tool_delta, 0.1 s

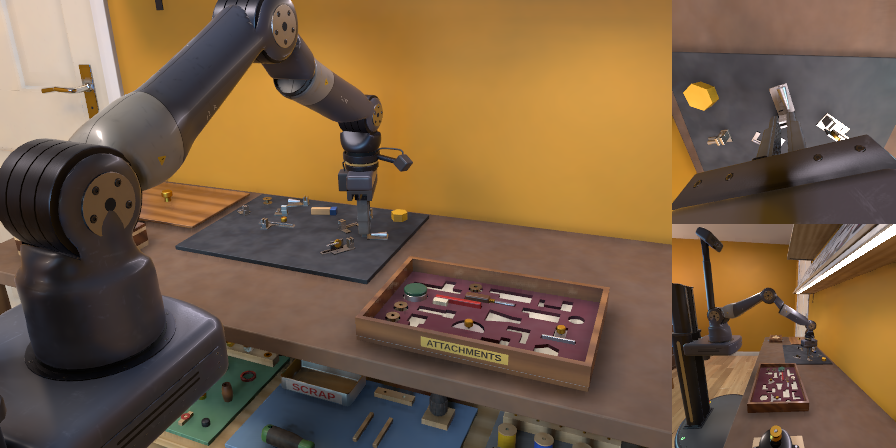R 29 485 1164, 0 100 0, -15 0 -99, 11. Base. Camera 515, -2 38 92, 100 6 0

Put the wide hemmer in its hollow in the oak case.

R500500491500500500496 B500500500
